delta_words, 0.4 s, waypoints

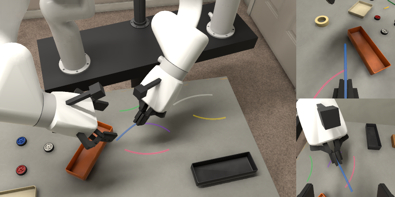R -104 595 375, 73 64 23, 30 0 -95, 89. L -14 666 433, -52 70 -48, -69 -2 72, 4. Camera 782, 0 80 60, 100 0 0

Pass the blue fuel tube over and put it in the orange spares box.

R left 97 up 23 near 23 cw 7 tipleft 2 L left 94 down 15 near 12 tipaway 2 ccw 15 tipright 2 close 3
